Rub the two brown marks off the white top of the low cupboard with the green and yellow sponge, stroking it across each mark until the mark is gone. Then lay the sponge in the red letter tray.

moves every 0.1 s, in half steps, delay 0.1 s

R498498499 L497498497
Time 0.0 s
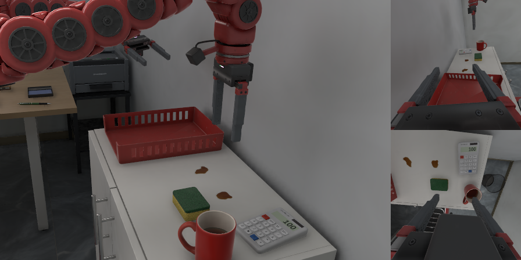C523 R519576435500600500537500407080e475514413 L473572563561524425421511439080e393539586

L500498494
L506506481501504503500
L517520459504510506500e534516486
L529538428508518512500e557526471
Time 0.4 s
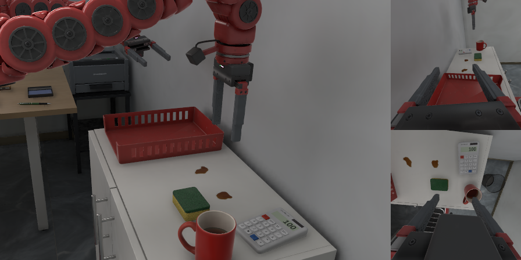C523 R519576435500600500537500407080e475514413 L474573560559525424420510441080e395539585

L542554396512524518500
L550572367514528523500e597540436
L555582345520530525500e606550416
L557594329526530526500e612562395
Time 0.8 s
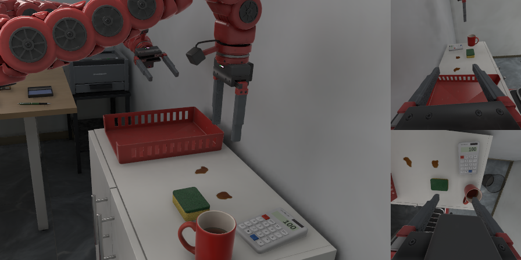C523 R519576435500600500537500407080e475513413 L483584540543538418411504455080e409545576

L560598317531528525500e619560373
L560598311533524524500e617558356
L558596310535518521500e604560340
L553590312536512517500e589560329
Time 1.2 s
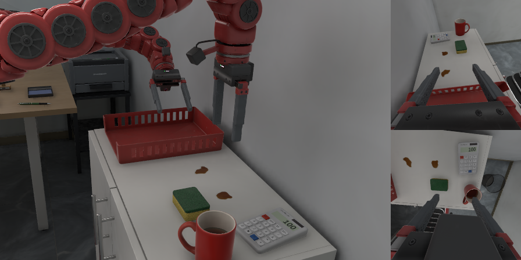C523 R519576435500600500537500407080e475513413 L493601509523557421405497470080e429555553

R496498498 L546580318534504512500e568558327
L540568328534498507500e550552326
L531558340528492505500e532552332
L521548358525490502500e516546344
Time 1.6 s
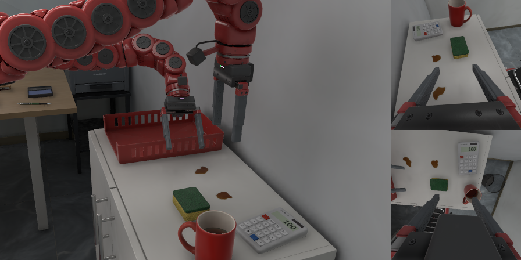C523 R519576435500600500537500407080e475513413 L501614479517573434404496471080e439564524

L514538376519486501500e504542363
L507528399515486500500e495534386
L500522420513488501500e492524408
L499512444509490499500
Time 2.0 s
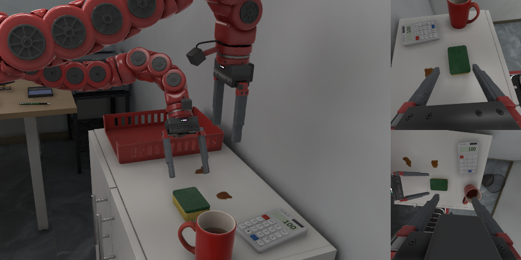C523 R519576434500600500537500407080e475513413 L503620460521579443407499464080e439570503

L497508464
L498502484503496499500
hold
hold
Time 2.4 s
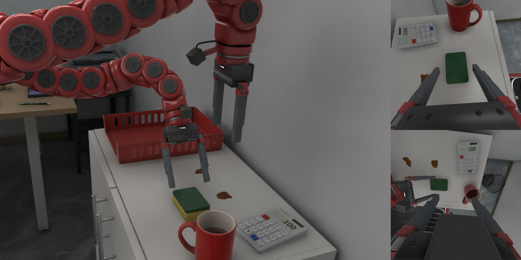C523 R519576434500600500537500407080e475513413 L503622456523581445408499461080e438572497

hold
hold
L497498501
L495496502
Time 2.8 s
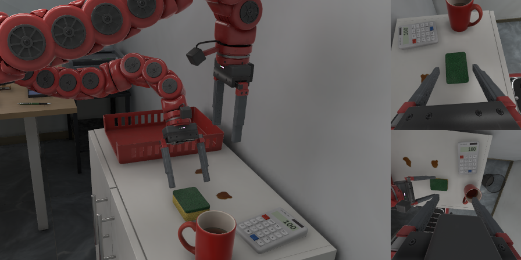C523 R519576434500600500537500407080e475513413 L503622456523581445408500461080e437572497

hold
hold
hold
hold
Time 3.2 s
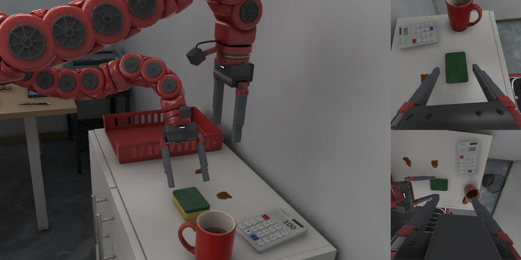C523 R519576434500600500537500407080e475513413 L502621456523581445408500461080e437572497

L498510495
L499524491
L502538486
L502544486
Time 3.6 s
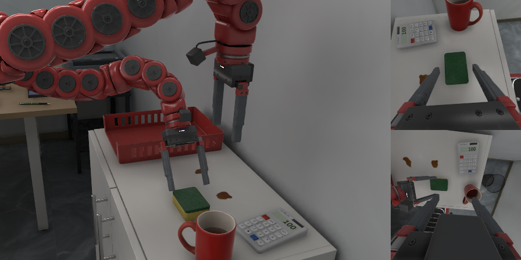C523 R519576434500600500537500407080e475513413 L503625454523581445408500461080e437573496

L503542486
L500534489500498500466
L500520494
L498512495
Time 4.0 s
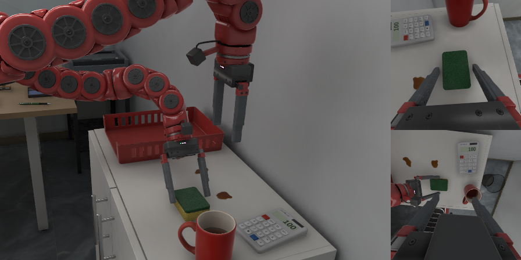C523 R519576434500600500537500407080e475513413 L504632452523581446408499460076e438575496

hold
hold
hold
hold
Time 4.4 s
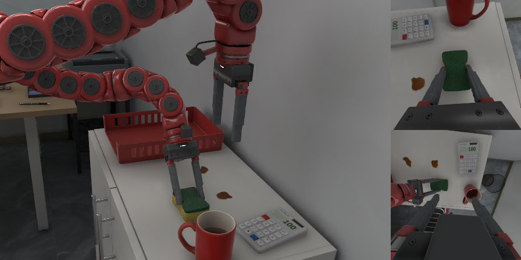C523 R519576434500600500537500407080e475513413 L504632452523581446408500460047e438575496

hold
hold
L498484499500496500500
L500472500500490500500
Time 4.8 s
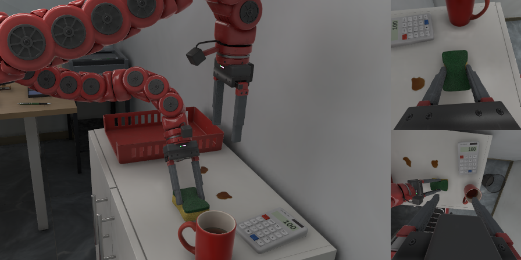C523 R519576435500600500537500407080e475513413 L504632452523581446408500460047e438575496

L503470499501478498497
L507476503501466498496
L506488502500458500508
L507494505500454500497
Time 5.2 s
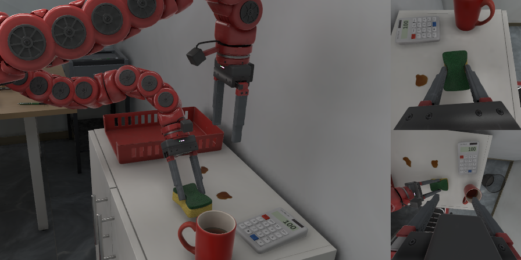C523 R519576434500600500537500407080e475513413 L505628452532581450416500445048e433578489

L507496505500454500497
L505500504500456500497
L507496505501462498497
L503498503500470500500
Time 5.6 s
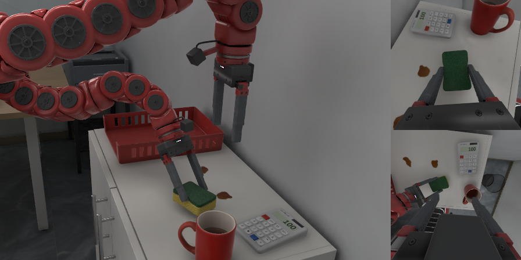C523 R519576435500600500537500407080e475513413 L506628453544580460433500426059e427582480

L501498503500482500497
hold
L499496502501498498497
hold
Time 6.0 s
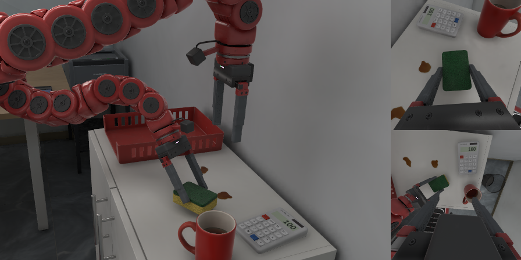C523 R519576434500600500537500407080e475513413 L507628453547581464439500421060e426583477

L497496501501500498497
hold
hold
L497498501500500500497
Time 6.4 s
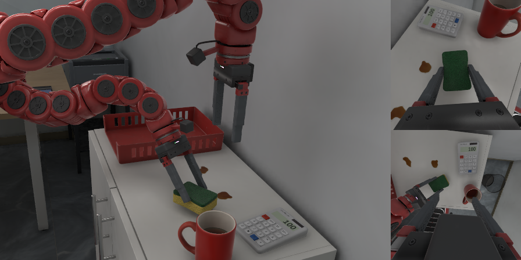C523 R519576434500600500537500407080e475513413 L507628453547580464439500421057e425583477

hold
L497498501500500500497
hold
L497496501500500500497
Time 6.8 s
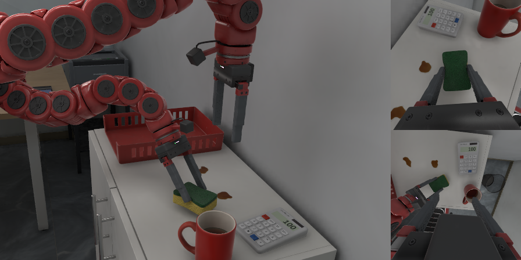C523 R519576434500600500537500407080e475513413 L507628453547581464439500421053e425583477

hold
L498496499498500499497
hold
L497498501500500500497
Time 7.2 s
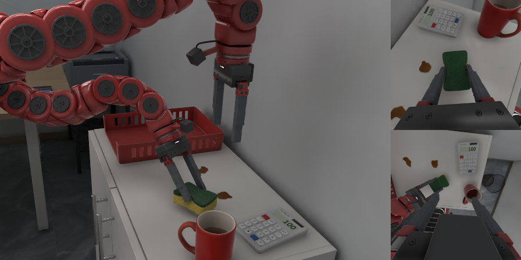C523 R519576434500600500537500407080e475513413 L507628453547580464439500421048e425583477

L503506503
L510522506500500500497
L530532517
L553530530500500500497
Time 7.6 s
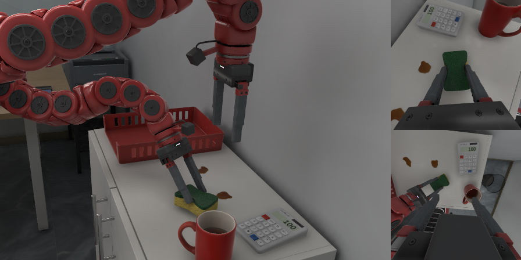C523 R519576434500600500537500407080e475513413 L509631454547580464439500421045e427583479

L567522547500500500500
L576512568
L567508586e572446599
L548506606e552458595
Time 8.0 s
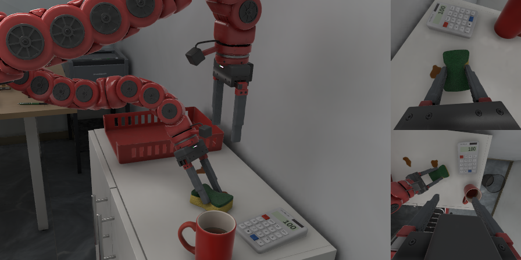C523 R519576434500600500537500407080e475513413 L521633462547580463438500421043e439576493

L521502619
L494500621
L469502617
L450504611
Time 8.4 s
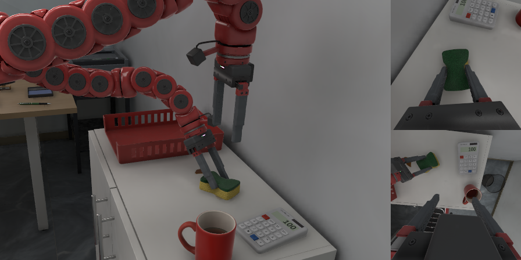C523 R519576435500600500537500407080e475513413 L522633481547580463439500421043e439576506

L445502609
L443504608
L458506608
L488506608
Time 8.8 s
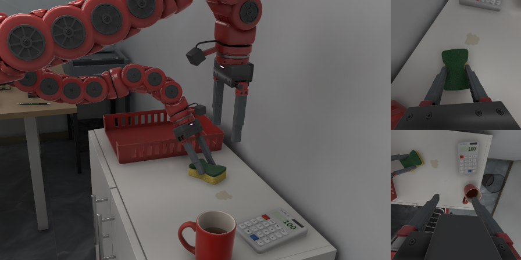C523 R519576434500600500537500407080e475514413 L514633498548580464439500421043e432582514

L516492593
L534468570501498503500
L532434543502492501500
L515400526502482501500e511444505
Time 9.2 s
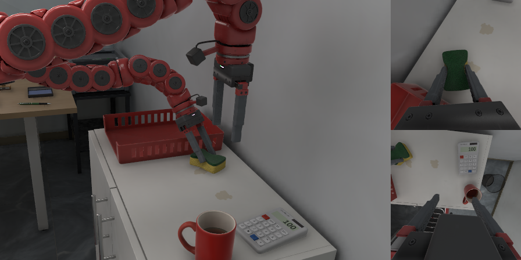C523 R519576435500600500537500407080e475514413 L518631511548580464440500420043e435576524

L488386523500472500500e489468480
L463396539500466500500
R496496500 L445426549500466500500
L444464548499470502500
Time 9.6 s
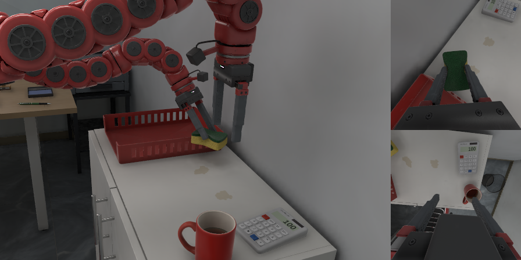C523 R519576434500600500537500407080e475514413 L516613515553580472452500412043e434570522

R499498502 L456486540499480502500
R497498501 L470498525499488502500
hold
hold
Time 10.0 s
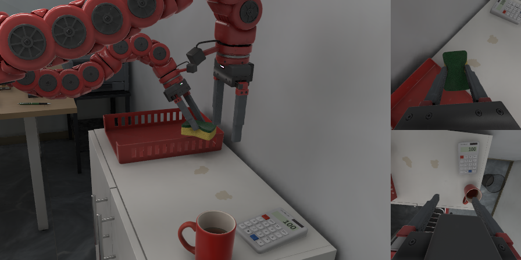C523 R519576435500600500537500407080e475514413 L509610522555580478463500407043e429574518

hold
hold
hold
hold
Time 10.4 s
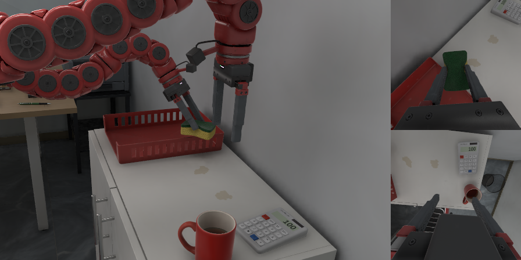C523 R519576435500600500537500407080e475514413 L509610522555581478464500407043e429574518

hold
L501496498
hold
hold
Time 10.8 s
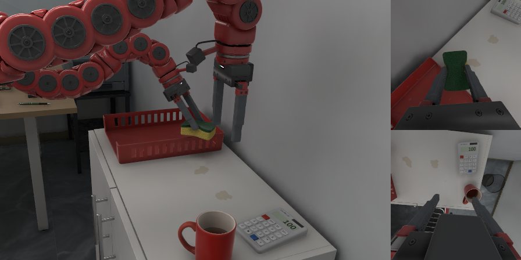C523 R519576435500600500537500407080e475514413 L509610522555581478463500407043e429574518

L497498501
hold
hold
L485496511500496500500
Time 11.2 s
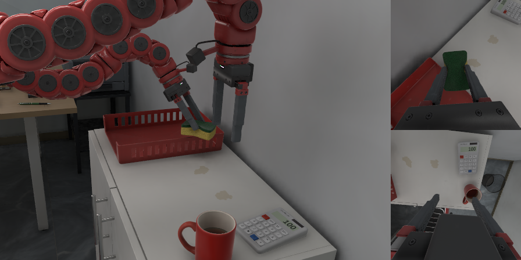C523 R519576435500600500537500407080e475514413 L509610522555581478463500407043e429574518

L468494526500490500500
L444494546500482500500
L423500561500474500500
L409508575500468500500
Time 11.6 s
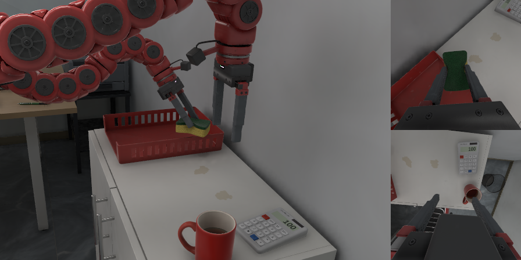C523 R519576434500600500537500407080e475514413 L502610528557580483472500404043e425577517

L405524580500464500500
L412554572499464502500
L427580563499464502500
L446588547500470500500
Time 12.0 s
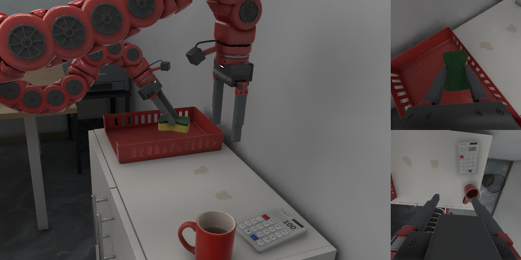C523 R519576435500600500537500407080e475514413 L487617541560580495492500400043e414586515

L459584531499476502500
L475564520502484501500
L485550509
L492530503
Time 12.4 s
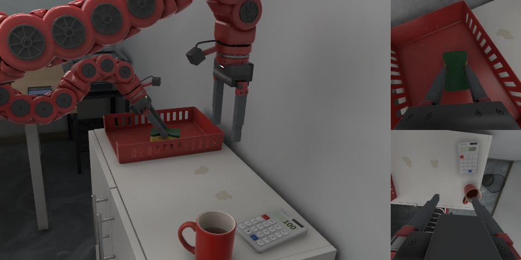C523 R519576435500600500537500407080e475514413 L482630545559581502503500400043e408594512

L497512503500498500500
hold
hold
hold
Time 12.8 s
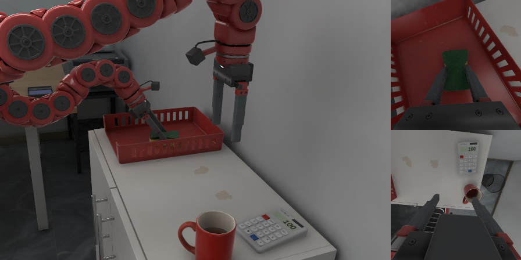C523 R519576434500600500537500407080e475514413 L482631545560580502504500400043e408595512

hold
L498500499500500500537
hold
hold
